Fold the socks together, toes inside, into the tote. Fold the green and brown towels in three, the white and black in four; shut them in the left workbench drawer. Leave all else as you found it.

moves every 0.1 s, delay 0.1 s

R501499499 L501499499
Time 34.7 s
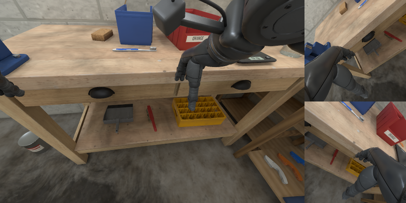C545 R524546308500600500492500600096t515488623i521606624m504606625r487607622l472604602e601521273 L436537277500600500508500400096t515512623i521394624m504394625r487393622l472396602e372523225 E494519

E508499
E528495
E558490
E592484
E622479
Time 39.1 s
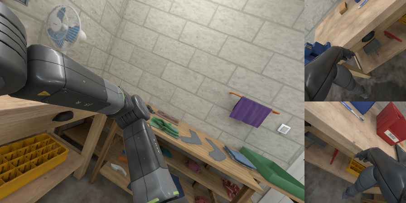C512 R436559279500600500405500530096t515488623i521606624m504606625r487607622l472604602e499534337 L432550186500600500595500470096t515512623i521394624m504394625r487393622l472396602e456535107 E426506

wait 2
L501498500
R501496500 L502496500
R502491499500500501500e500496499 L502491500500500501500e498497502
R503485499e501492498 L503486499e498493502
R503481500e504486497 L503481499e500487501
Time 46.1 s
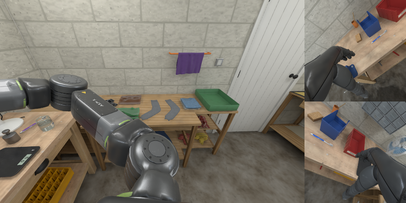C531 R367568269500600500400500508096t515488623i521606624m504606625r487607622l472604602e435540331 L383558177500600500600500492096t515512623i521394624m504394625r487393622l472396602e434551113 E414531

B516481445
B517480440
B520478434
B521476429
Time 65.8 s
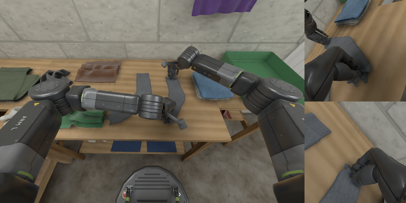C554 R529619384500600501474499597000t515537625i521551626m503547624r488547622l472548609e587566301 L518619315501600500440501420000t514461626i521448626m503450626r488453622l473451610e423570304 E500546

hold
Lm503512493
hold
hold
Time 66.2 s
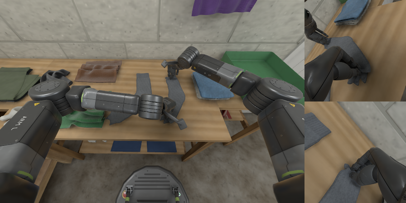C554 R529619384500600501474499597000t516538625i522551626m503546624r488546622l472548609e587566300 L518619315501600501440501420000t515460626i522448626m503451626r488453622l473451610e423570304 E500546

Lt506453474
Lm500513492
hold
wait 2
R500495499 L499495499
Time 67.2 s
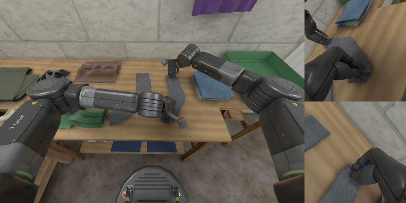C554 R529615384500600500475500597000t516538624i522551626m503546624r488546622l472548609e587564300 L518615315500600500439501421000t515460626i522448626m504451626r488453622l473451610e423568304 E500546

R496471499 L496472499
R496476499499501500500 L495477499500501500500
R495480499 L494480500500502500500e493486500
R493483500500502500500 L490483500
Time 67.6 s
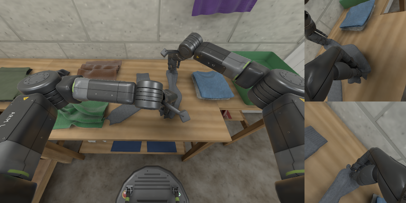C554 R528605384500600500476500597000t516538624i522551626m503546624r488546622l472548609e587559301 L516605315500600500438500421000t515459626i522448626m504451626r488453622l473451610e422562305 E500546

R489484499500503500500 L486484500500503500500
R485486499500503499500 L481486499499503500500
R481486499500503499500 L476486500500503500500
R479487500500503500500 L473487501500503500500
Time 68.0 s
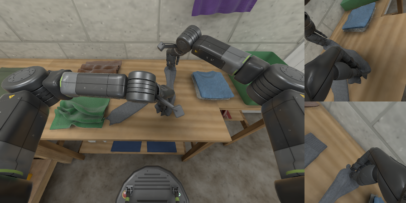C554 R524599384500600500479500598000t516538624i522551626m503546624r488546622l472548609e584555303 L512599315500600500435500424000t515459626i522448626m504451626r488453622l473451610e417558304 E500546

R477488499500503500500 L471489501500503500500
R476489499500503500500 L469490502500503500500
R476491499500503500500 L469491501500503500500
R477494499500503500500 L469493501500503500500e468495481
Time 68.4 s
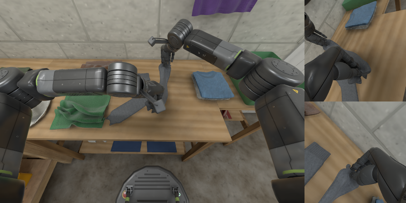C554 R516595384500600500483500598000t515538624i522551626m503546624r488546622l472548609e577553305 L501595316500600500433500426000t515459626i522448626m504451626r488453622l473451610e406556299 E500546

R478496499500503500500 L471495501500503500500e470495481
R480497499 L472498502
R482499500501502500500 L474500501499502500500
R483502499501503500500 L475503501499502500500
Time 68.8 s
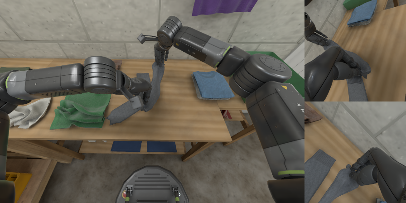C554 R508593384500600499486501599000t515538624i522551626m503546624r488546622l472548609e570551307 L490593316500600500430500429000t515459626i522448626m504451626r488453622l473451610e394554292 E500546

R482505499 L475505501500503500500
R483508499500502500500 L475508501
R484509499500502500500 L476509500500502501500
R487508498500502500500 L481508500500502501500
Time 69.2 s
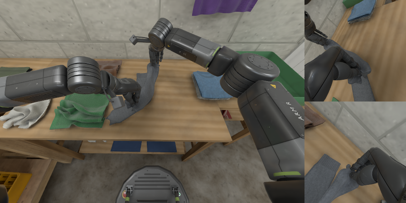C554 R501595384500600500489500599000t515538624i522551626m503546624r488546622l472548609e563552308 L480595317500600500428500431000t515459626i522448626m504451626r488453622l473451610e385555284 E500546

R491506499500502500500 L487506500500502500500
R496503499 L493503499
hold
hold
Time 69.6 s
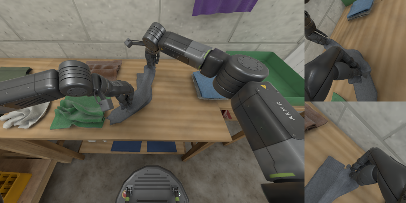C554 R497598384501600499492501600000t515538624i522551626m503546624r488546622l472548609e559553308 L474598318500600500426500432000t515459626i522448626m504451626r488453622l473451610e381557278 E500546

hold
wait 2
L502499499
R502499499
hold
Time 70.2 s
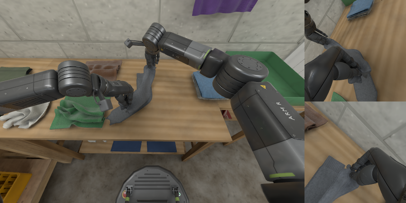C554 R497598384500600500492500600000t515538624i522551626m503546624r488546622l472548609e559553308 L474598317500600500426500432000t515459626i522448626m504451626r488453622l473451610e381557278 E500546

hold
hold
R498501499 L498501500
R494503499 L495504500
R490507499 L491508500
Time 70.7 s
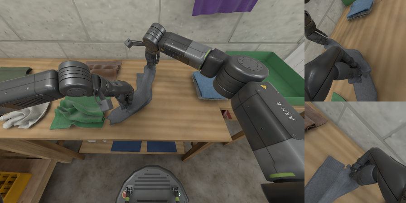C554 R497598384500600500492500600000t515538624i522551626m503546624r488546622l472548609e559553308 L474598318500600500426500432000t515459626i522448626m504451626r488453622l473451610e381557278 E500546

R488509499501501500500 L488510500500501500500
R489511500 L488511499
R489511499 L488511500
R491511499500501501500 L490512499
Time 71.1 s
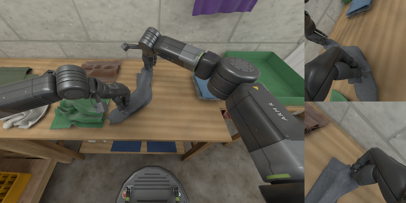C554 R492602385501600500493500600000t515538624i522551626m503546624r488546622l472548609e555554308 L469602318500600500426500433000t515459626i522448626m504451626r488453622l473451610e378558274 E500546

R491511499 L490512500500501501500
R491512500 L491512499
R492513500 L491513499
R492514499 L491514499
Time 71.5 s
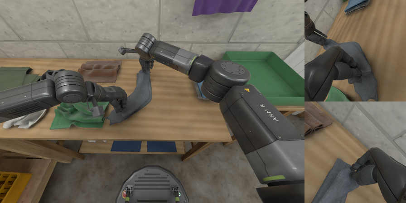C554 R488606385500600500494500600000t515538624i522551626m503546624r488546622l472548609e551557308 L465606318500600500425499434000t515459626i522448626m504451626r488453622l473451610e375560271 E500546

R494513499 L492514499
R494514499501501500500 L492514499500501500500
R495514500 L493514499e495500492
R496512500 L494512499
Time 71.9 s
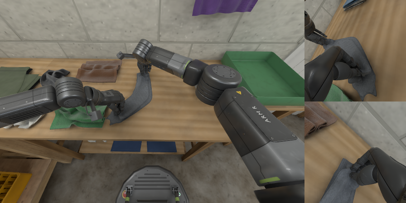C554 R485612385500600500494500600000t515538624i522551626m503546624r488546622l472548609e547559307 L462612318500600500425499434000t515459626i522448626m504451626r488453622l473451610e374561267 E500546

R498508499 L497508499
L499504499
hold
hold
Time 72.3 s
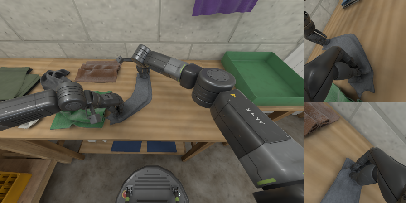C554 R484617385500600501494499600000t515538624i522551626m503546624r488546622l472548609e545562307 L460616318500600500424500434000t515459626i522448626m504451626r488453622l473451610e373562266 E500546

hold
R501499500t504535481i497478489m502496497r500503500l499503500 L500499499t505458479i497522490m501510494r500498500l499498500
R501499501t502515493i499495497m501507500r499511501l498510501 Lt502482492i499505497m500496498r500492500l498492501
Rt500490500i499515500m500521502r499520501l498521501 L499499498t501511499i499485500m500478502r499474502l498480501
R500499500t500479501i499521500m500522502r500521500l501524500 Lt501521498i499479499m501479500r498476501l500477500
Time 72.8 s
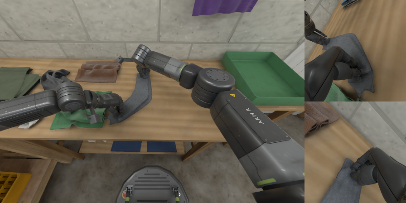C554 R484617386500600501494499600000t515540623i522554626m503551624r487553622l471554610e544562307 L460616318500600500425499434000t514458625i522446627m502448625r487448622l471447610e373562266 E500546

R500498500t500475501i499522499m501519501r501514499 L499499498t501527498i499479498m502479499r501485500l501484499
R500498501t500485500i500513499m501512500r501509499 L500499498t500518499i500487499m502490498r501493498l501492499
R501498501t500496500i500504499m501506500r500506499l501504499 L500499497t499506500i500496500m501496499l501494499
R501499501m500502500 L500499497
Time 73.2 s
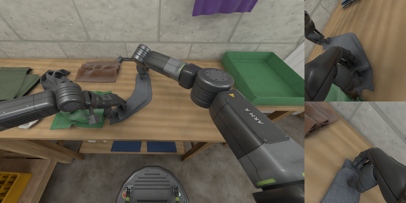C554 R484617386500600501494499600042t515518624i521575625m504574625r488571622l472575609e544562306 L459617318500600500425499434042t515482623i521425625m504425625r488427622l472427610e372561265 E500546

hold
R501499501 L499498498
hold
R501498501 L499498498
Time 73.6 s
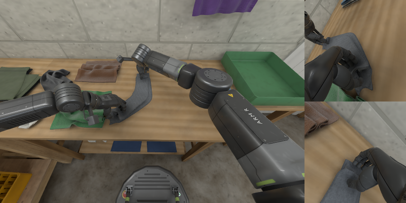C554 R484617387500600501494499600041t515519625i521575625m504574625r487574621l473577609e543562306 L459617317500600500424499434041t515481624i521425625m504425625r488426622l472423609e372561264 E500546

L500499498
R501498501 L500499498
hold
L500499499
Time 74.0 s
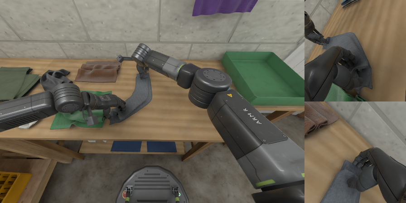C554 R484616388500600501494499600041t515519625i521575625m504574625r487574621l473577609e542561306 L458616317500600500424499434041t515481624i521425625m504425625r488426622l472423609e372561263 E500546

hold
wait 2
R502494498 L501495499
R503488498 L501491498
R504480498 L500485498501501500500
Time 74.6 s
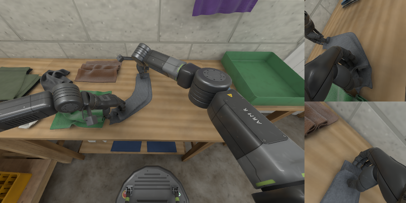C554 R484616387500600501494499600041t515519625i521575625m504574625r487574621l473577609e542561306 L458616317500600500424499434041t515481624i521425625m504425625r488426622l472423609e372561263 E500546

R504476497499500500500 L500482498
R505473497 L499480498
R505473497 L500480498
R506474497 L499480498
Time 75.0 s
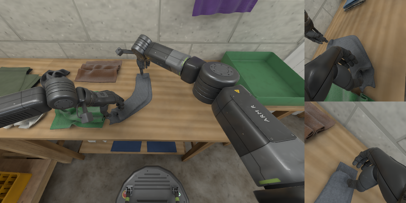C554 R485607387500600500494500600041t515519625i521575625m504574625r487574621l473577609e544557307 L457609316500600500424500435041t515481624i521425625m504425625r488426622l472423609e371559262 E500546

R505475497 L500481498
R504479497 L500484498
R503484498 L500488498
R502491499
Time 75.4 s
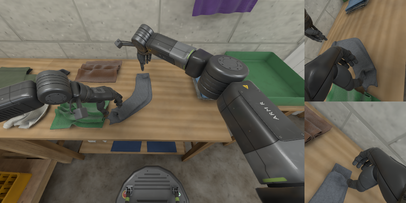C554 R487599386500600500494500600041t515519625i521575625m504574625r487574621l473577609e547552308 L457603316500600500424500435041t515481624i521425625m504425625r488426622l472423609e370557262 E500546

L501497499
hold
hold
hold
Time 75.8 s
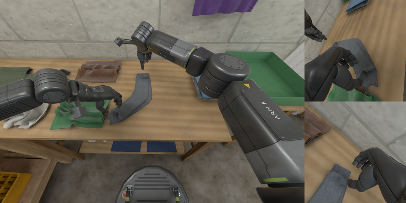C554 R487597386500600500494500600041t515519625i521575625m504574625r487574621l473577609e547551308 L457602316500600500424500435041t515481624i521425625m504425625r488426622l472423609e370556262 E500546

L501504499
L501510500
L501517501
L501521501
L501524501
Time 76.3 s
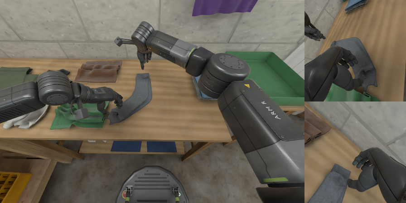C554 R487597386500600500494500600041t515519625i521575625m504574625r487574621l473577609e547551308 L457606316500600500424500435041t515481624i521425625m504425625r488425622l472423609e371558262 E500546

L501523501500499499500
L501519501
L501513500
L501507500
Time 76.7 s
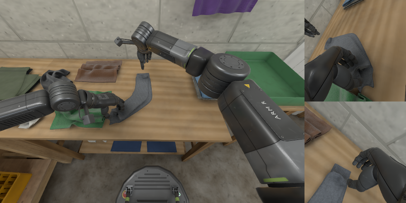C554 R487597386500600500494500600041t515519625i521575625m504574625r487574621l473577609e547551308 L457615317501600500424500434041t515481624i521425625m504425625r488425622l472423609e371561262 E500546

hold
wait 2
L501499499
L501501499
L501502499
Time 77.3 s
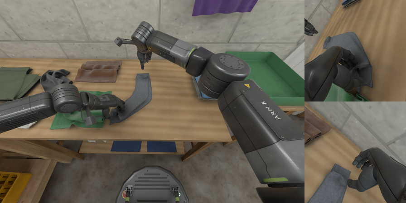C554 R487597386500600500494500600041t515519625i521575625m504574625r487574621l473577609e547551308 L457617317501600500425501434041t515481624i521425625m504425625r488425622l472423609e371562262 E500546

L501503499
L501503499
L501503499
L501502499
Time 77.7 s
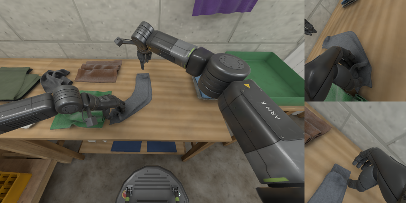C554 R487597386500600500494500600041t515519625i521575625m504574625r487574621l473577609e547551308 L457618317501600500424501434041t515481624i521426625m504426625r488425622l472423609e371562262 E500546

L501503499m500500501
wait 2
L500502498
hold
Li501499500m500498501
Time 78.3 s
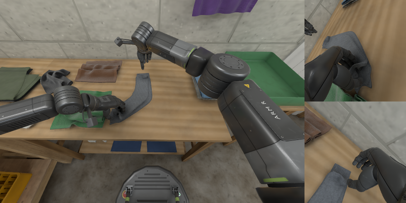C554 R487597387500600500494500600041t515519625i521575625m504574625r487574621l473577609e547551308 L457619317501600501425501434040t515481624i521426625m504426625r488426622l472423609e371563262 E500546

Lt500497500i501502500m500502500r500503500l500503500
L501502499t500495500i500504500m500505500r500505500l500506500
hold
L501502499t500496500i500504500m500505500r500505500l500505500
L501502499t500496500i500504500m500504500r500505500l500505500
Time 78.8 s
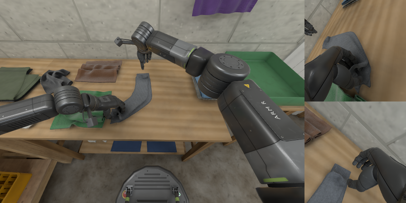C554 R487597386500600500494500600041t515519625i521575625m504574625r487574621l473577609e547551308 L458619317501600501424502434033t515477624i521429625m504430625r488430621l472428609e371563262 E500546

L501502500t500496500i500504500m500504500r500505500l500505500
L501502500t500496500i500504500m500504500r500505500l500505500
L501502500t500496500i500504500m500504500r500505500l500505500
Lt500496500i500504500m500504500r500505500l500505500
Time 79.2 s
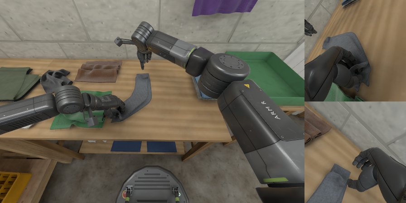C554 R487597386500600500494500600041t515519625i521575625m504574625r487574621l473577609e547551308 L458619318501600501424501435025t515473624i521433625m504434625r488436622l472434609e371563263 E500546

L501502499t500495500i500504500m500504500r500505500l500505500
L501502499i500504500m500504500r500505500l500505500
L501502500t500495500i500504500m500504500r500505500l501505500
Lt500495500i500504500m500504500r500505500l501505500
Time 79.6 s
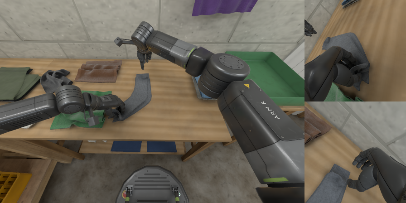C554 R487597386500600500494500600041t515519625i521575625m504574625r487574621l473577609e547551308 L459619318501600501424501435016t515469625i521437625m504438625r488442622l472440609e372563263 E500546

L501503500t500495500i500504500m500504500r500505500l500505500
Lt500494499i500504500m500504500r500505500l500505500
L501502499t500494499i500505500m500504500r500505500l500505500
L500502499t500494499m500504500r500505500l500505500
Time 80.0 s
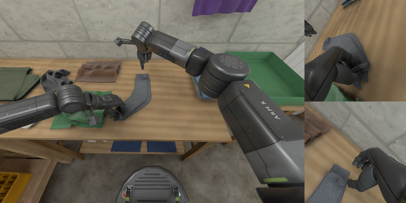C554 R487597386500600500494500600041t515519625i521575625m504574625r487574621l473577609e547551308 L459619319501600501424501435008t515464625i521441625m504442625r487448622l472447609e372563264 E500546

Lt500495500i500505500m500505500r500504500
Lt500495500i500506500m500505500
Lt500494500i500506500m500505500
L500503499t500497499i500502499m500506500
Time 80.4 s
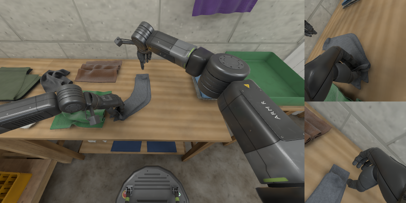C554 R487597386500600500494500600041t515519625i521575625m504574625r487574621l473577609e547551308 L459618319501600501424501435003t515463625i521444627m504446626r487452622l472451609e372563264 E500546

Lm500506500
Lt500493498i500506498m500502499
Lt502477492i499514496m501504497
L499503498499500501500t504463483i498521492m501508495
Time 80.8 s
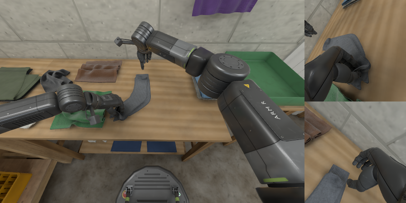C554 R487597386500600500494500600041t515519625i521575625m504574625r487574621l473577609e547551308 L459618319501600501424501435001t515463626i521446626m504449626r487453622l472451609e372563265 E500546

Lt506455475i498525488m501511494
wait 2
Li497526488
hold
Li497526487
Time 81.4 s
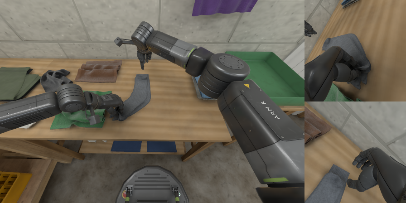C554 R487597386500600500494500600041t515519625i521575625m504574625r487574621l473577609e547551308 L459618319501600500424501435000t515460625i521446627m503449625r487453622l472451609e372563265 E500546

Lt506457476i497526487m502511494
hold
hold
hold
L502496500499499501500
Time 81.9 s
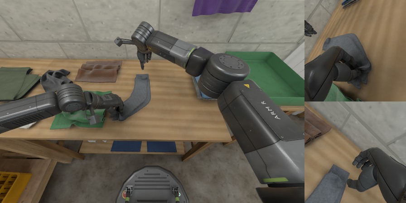C554 R487597386500600500494500600041t515519625i521575625m504574625r487574621l473577609e547551308 L459618319501600500424501435000t515460625i522446627m505448625r487453622l472451609e372563265 E500546

L504493501498498503500
L507487504497497504500
L509483506497496505500
L511480508496496504500
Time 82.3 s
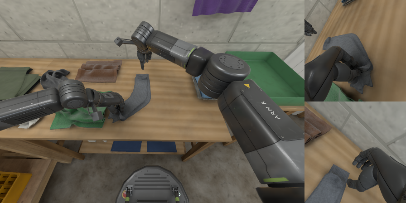C554 R487597386500600500494500600041t515519625i521575625m504574625r487574621l473577609e547551308 L460615320497600497426496433000t515459625i522445627m505448626r487453622l472451609e374563267 E500546

L512482509496495505500
L513484511495494505500
L515486513495493505500
L516488514495493505500
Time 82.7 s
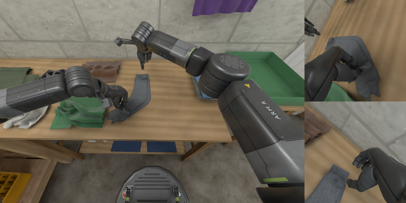C554 R487597386500600500494500600041t515519625i521575625m504574625r487574621l473577609e547551308 L465609323492599491432488428000t515459625i522446627m505448626r487453622l472451609e380561276 E500546

L517489515496493505500
L514491513497494504500
L511494510497496503500
hold
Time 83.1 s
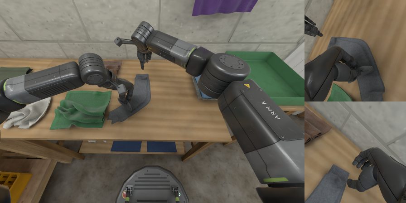C554 R487597386500600500494500600041t515519625i521575625m504574625r487574621l473577609e547551308 L470606329487598485439480423000t515459625i522446627m505448626r487453622l472451609e388559286 E500546

L503499501
hold
hold
L504499502499498501500
L507499506498497501500
